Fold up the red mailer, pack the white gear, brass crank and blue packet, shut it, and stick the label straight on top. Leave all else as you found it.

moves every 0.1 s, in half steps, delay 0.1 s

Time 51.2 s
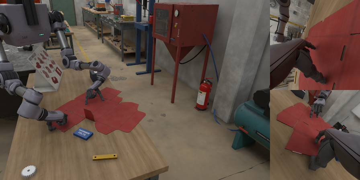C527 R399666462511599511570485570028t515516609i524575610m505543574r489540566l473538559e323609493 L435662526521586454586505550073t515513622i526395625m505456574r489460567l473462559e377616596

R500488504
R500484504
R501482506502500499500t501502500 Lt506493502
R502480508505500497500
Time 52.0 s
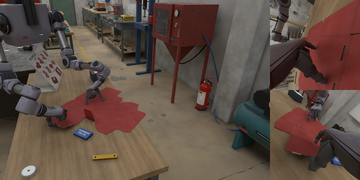C527 R399657463514598516569479569029t515515609i524575610m505543574r489540566l473538559e321609492 L434662526521586454587506550073t515514622i526396625m505456574r489460567l473462559e378616596

R508478521507500497500 Lt505493502
R511478524507500497500t502505499
R507480519507500497500t502506499
R500484504507500497500
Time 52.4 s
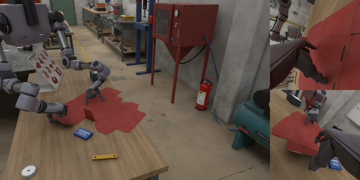C527 R401652466516597519568475569028t516516608i524575610m505543574r489540566l473538559e321610492 L434662526521586454587506550073t515514622i526396625m505456574r489460567l473462559e378615596

R490490489509500496500 Lt505494501
R485502478506500495500t500499501
R484518475505502497500t499497501
R485530478505502497500t499497501 Lt505495501
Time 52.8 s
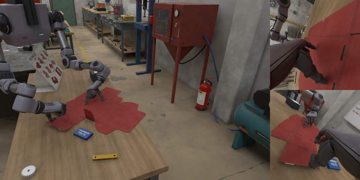C527 R399653463518595524568470567025t516519608i524575610m505543574r489540566l473538559e319608489 L435662526521586454586505550073t515514622i526395624m505456574r489460567l473462559e377616596

R486532480t499498500
R489534485502500499500
R492536493
R496536497
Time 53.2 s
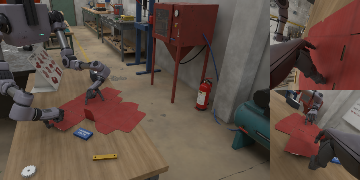C527 R397659459519595526568468566027t515517608i524575610m505543574r489540566l473538559e321605487 L435662526521586454586505550073t515514622i526395624m505456574r489460567l473462559e377616596

R496534502
R504522514
R511506524
R514494529
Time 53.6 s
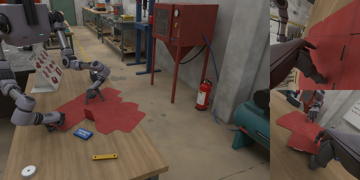C527 R399664462519595526568468566027t515517608i524575610m505543574r489540566l473538559e323605488 L435662526521586454586505550073t515514622i526395625m505456574r489460567l473462559e377616596

R511486528
R513472532
R515462533
R517454536t502504499
